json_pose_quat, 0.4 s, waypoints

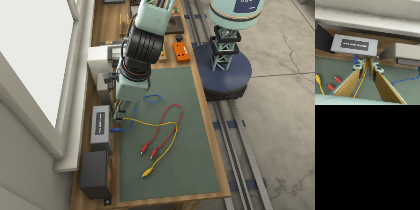R 735 -671 806, 0 -33 -94, -100 0 0, 12. Base. Camera 1227 -570 1546, -58 5 -82, 10 100 0
{"arm": {"position": [0.735, -0.671, 0.806], "rotation": [0.119, 0.695, -0.698, 0.121], "gripper": 0.012}, "base": [0.000, 0.000, 0.000]}

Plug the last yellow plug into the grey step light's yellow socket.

{"arm": {"rotation": [0.121, 0.695, -0.698, 0.122], "gripper": 0.027}}
